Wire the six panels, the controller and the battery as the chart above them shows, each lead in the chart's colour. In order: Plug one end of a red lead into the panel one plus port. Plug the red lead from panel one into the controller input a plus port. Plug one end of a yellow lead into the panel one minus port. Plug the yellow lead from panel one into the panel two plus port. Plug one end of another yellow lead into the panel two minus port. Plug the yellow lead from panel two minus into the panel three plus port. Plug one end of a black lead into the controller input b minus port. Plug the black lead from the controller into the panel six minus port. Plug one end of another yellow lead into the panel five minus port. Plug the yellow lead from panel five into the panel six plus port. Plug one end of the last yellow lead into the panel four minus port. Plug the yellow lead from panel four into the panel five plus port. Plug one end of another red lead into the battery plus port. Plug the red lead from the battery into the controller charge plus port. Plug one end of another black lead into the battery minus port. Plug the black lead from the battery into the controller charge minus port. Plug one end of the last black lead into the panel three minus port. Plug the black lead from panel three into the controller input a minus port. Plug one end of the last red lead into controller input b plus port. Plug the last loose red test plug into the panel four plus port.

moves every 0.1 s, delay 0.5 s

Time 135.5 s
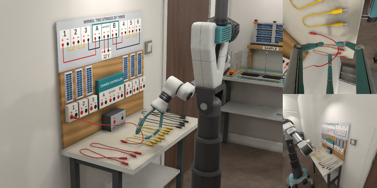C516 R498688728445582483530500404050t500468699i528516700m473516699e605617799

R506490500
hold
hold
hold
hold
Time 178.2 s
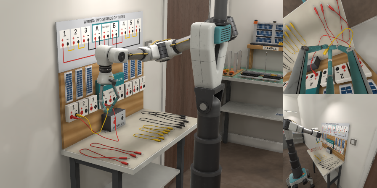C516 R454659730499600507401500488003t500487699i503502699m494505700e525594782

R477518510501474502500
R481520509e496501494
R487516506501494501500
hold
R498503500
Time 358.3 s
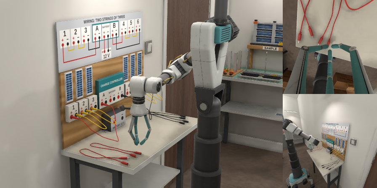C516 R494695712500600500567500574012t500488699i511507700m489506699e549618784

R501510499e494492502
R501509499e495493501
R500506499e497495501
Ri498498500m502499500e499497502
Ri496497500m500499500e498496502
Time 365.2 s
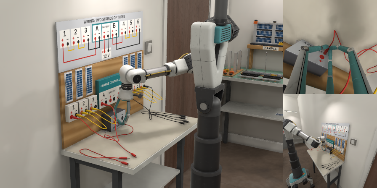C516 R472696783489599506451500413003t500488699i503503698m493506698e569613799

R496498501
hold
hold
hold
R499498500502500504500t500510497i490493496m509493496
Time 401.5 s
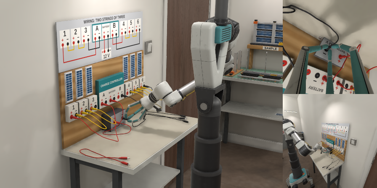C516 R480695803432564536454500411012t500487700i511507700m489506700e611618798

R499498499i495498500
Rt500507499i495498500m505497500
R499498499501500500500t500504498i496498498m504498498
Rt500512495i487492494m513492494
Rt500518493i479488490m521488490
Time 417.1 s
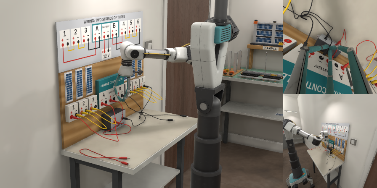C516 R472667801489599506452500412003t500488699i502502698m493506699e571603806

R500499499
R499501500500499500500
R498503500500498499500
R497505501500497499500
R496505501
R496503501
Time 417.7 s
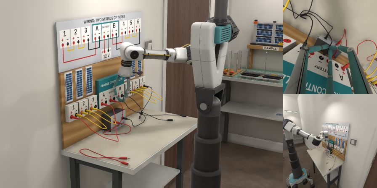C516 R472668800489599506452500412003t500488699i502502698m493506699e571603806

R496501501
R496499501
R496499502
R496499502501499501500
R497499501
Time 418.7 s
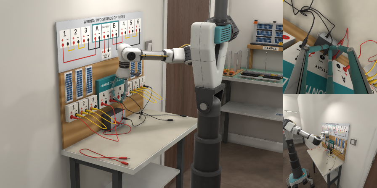C516 R469670803489599506455500411003t500488699i502502698m493506699e568603805

Rt500508497i493496497m507493496
R500497499501500503500t500512496i487492494m513490494
R500494499504500507500t500516494i482489491m518486491
R500491499505500510500
R500489500506500511500t500516494i483489491m518488491
R497489501505500510500t500510497i490493495m510492495
R495492502504500507500t500505499i495496498m504496498
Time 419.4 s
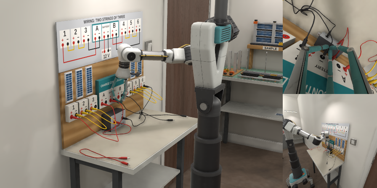C516 R468670803489599506455500410003t500489699i502503698m493506699e568603805

R495494501502500505500
R499497499t500506498i493495497m506495497
R502498498501500503500t500506498i494496497m505496497
R502498498502500503500t500502499i500499499m501498499
R503499497504500506500t500499501i506503501m497501501
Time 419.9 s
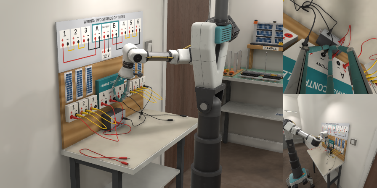C516 R468668803477597512455500411001t500490698i502502698m495505698e575604806

R503500497506500511500t500497501i508504501m496502501
R505502497510501519500
R507504497514502526500t500498501
R509506496517502532500
R509507494518502535500
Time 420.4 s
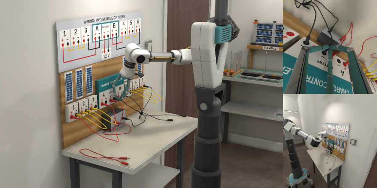C516 R468667803472595514455500411001t500490698i503502698m494505698e578605807

R508507493519502535500
R507507494519502534500
R505508494518502532500i499499500e536535463
R505510495518502530500e527533463
R504511495518502529500i499498500e515528468
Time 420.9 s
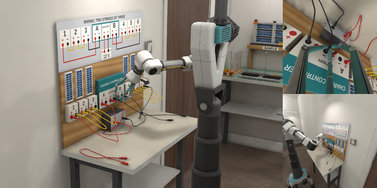C516 R468667804448580529453501412012t500487700i511507699m490506699e594610805

R504511496516501526500
R502509496514500522500
R500505497509500515500
Rt500503500i498499500
Rt500506500i495498500m503498501
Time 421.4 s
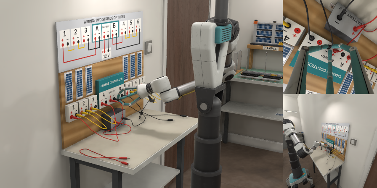C516 R468667804420537547449500414013t500487700i511507700m490506699e612625792

Rt500506500
Rt500501499i499500500m504497500
Rt500503499i498499499m502499499
R499498499t500509497i490494496m509495496
Rt500510497i489493495m509495496
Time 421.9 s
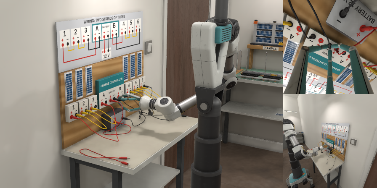C516 R469669804415505552448500415011t500488700i510505700m490506699e611632783

hold
R499497500
R498497500
R496497502
R495497503t500507498
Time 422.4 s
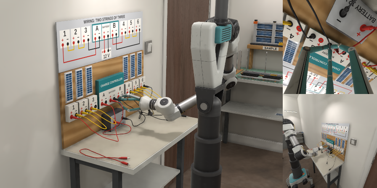C516 R469668804415504552448500415005t500492700i508505700m493505699e611632783

R493498504i490493496
R492498505
R491498506
R490498506
R491498507
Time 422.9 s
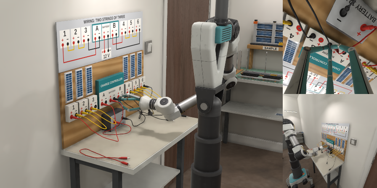C516 R469668804415504552448500415003t500493699i507505699m493504699e611632783

R489498508
R487498509
R487498509
hold
hold
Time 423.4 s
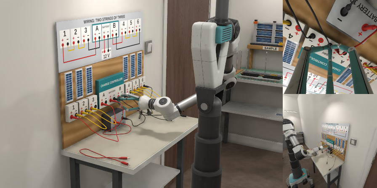C516 R467668805415504552448500415003t500493699i507505699m494504699e610632783

R493498504
R498499499
R501499497
R502499496t500506498i493495498m506496498
R503499496t500502499i498499499m502499499
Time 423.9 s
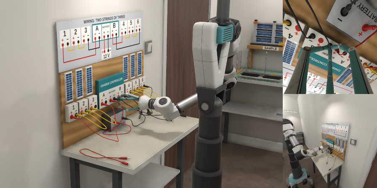C516 R467668805415504552448500415003t500493699i507505699m493505698e609633783

R504499496t500500499i500501500m500501500
R506498495t500499500i501501500m499501500
R509496493500500499500t500499500i502501500m498501500
R512489493497502494500t500498500i502501500m498501500
R516482493492505488500t500493500i505503500m494503500
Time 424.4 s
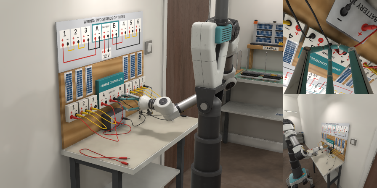C516 R468668804415504552448500415003t500493700i508505700m493504699e610633783

R522476493486511482500e515495501
R529475493482518478500t500495500i502501499e504500499
R535480494479523475500i501499499
R539486497477526475500i501500500m499500501
R542491501475528477500
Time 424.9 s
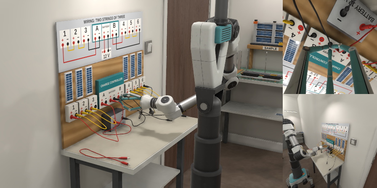C516 R471667803416508553447500415009t500490699i511507700m491506699e613632783

R544493505474529479500
R545496509473530482500
R545498512472531485500
R540500512475528489500
R534502511479524493500
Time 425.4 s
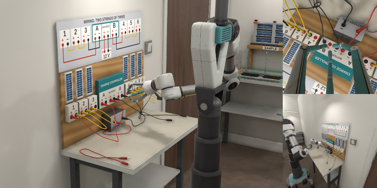C516 R486661803442549565425499434020t500484699i515508699m486508699e614633782

R527502511482520495500e494495507
R528504513482520496500e508474534
R534506517478524497500e520462546
R541509521474529499500e531460543
R544511522471531501500e540462533
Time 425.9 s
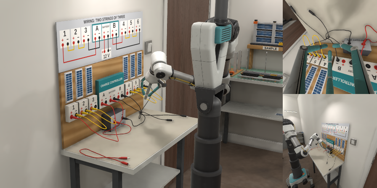C516 R507662807483582554405499470020t500484699i515509700m486508700e602639777

R544513521472533504500t500503500i496498500m503498500e548460526
R544516520477534506500t500504499i495497498m506497498e555457521
R543518519483537506500t500501500i499499500m501499500e555460513
R541521518491540504500t500502499i497498499m503498499e546476500
R537523517496542502500t500507498i491494497m509495497
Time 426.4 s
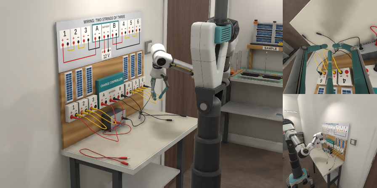C516 R522667813501596528400499506020t500484699i515509700m486508700e606630788

R532525516499543501500t500500501i499500500m501500500
R526525516500544500500t500505499i494496498m507496498
R519524517501545500500t500496501i505503502m495503502
R511523517501545499500t500498501
R501521518501545499500
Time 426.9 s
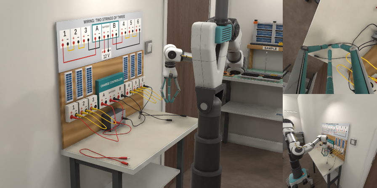C516 R541675820500600500418500557011t500487699i511506699m490506699e627614795

R493517518500543499500
R485512517501539500500
R481507515501531500500
R479502513501520500500
R482498511501510500500
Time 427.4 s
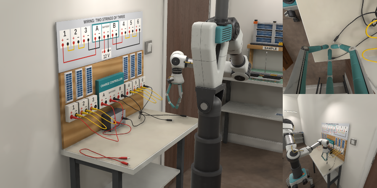C516 R550686828500600499470501595010t500488699i510505699m491505699e632621787

R488497506
hold
hold
R501499499500500500500
hold
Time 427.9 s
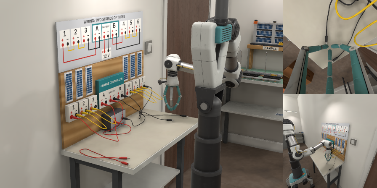C516 R543691835500600499517501598011t500487700i511506699m490506699e620629784

hold
hold
R498503495500493500500
R496508491500487500500
R495513488500482500500
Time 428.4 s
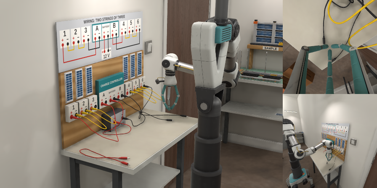C516 R541691837500600500519500598011t500487700i511506699m490506699e616629785

R495514488500481500500
R495514488500480500500
R495513488500480501500
R495513487500481501500
R495513488501481501500
R495513490501484500500
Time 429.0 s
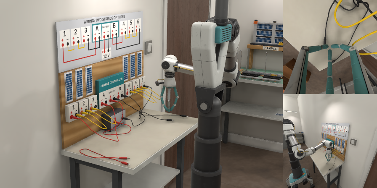C516 R540693835500600500507500600011t500487700i511506699m490506699e617629785

R496513492500487500500
R497512495
R499510497
R500509498500499500500
R501508499
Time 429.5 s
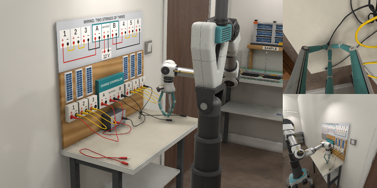C516 R538700830500600500478500598011t500487700i511506699m490506699e618628785

hold
Ri498499500m502498500
Ri496498500m499499500
hold
Ri496498500
